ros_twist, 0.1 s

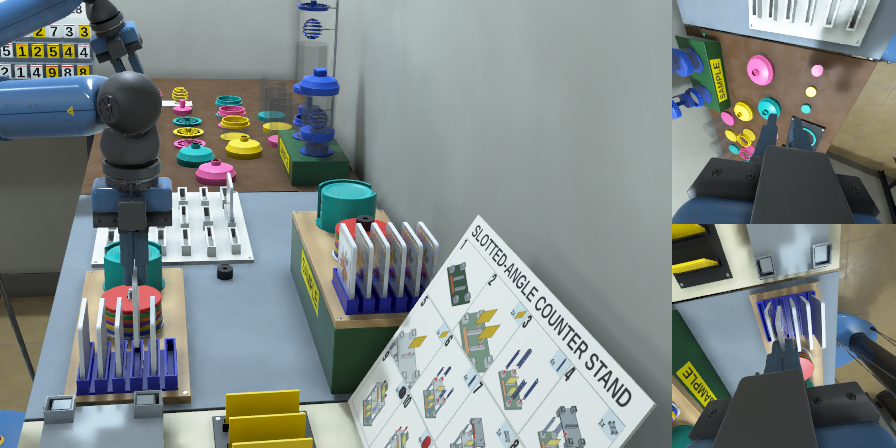R 423 -498 151, 0 1 -100, -100 0 0, 5. L 406 332 212, 37 14 -92, -93 5 -36, 22. Base. Camera 463 -1539 630, 19 91 -37, 98 -19 5

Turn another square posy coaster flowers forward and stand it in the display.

right_twist: {linear: {x: -0.001, y: 0.001, z: -0.084}, angular: {x: 0.00, y: 0.00, z: 0.00}}
right_gripper: {position: 0.000}
left_twist: {linear: {x: 0.000, y: 0.000, z: 0.000}, angular: {x: 0.00, y: 0.00, z: 0.00}}
left_gripper: {position: 0.022}
cmd_vel: {linear: {x: 0.000, y: 0.000}, angular: {z: 0.00}}
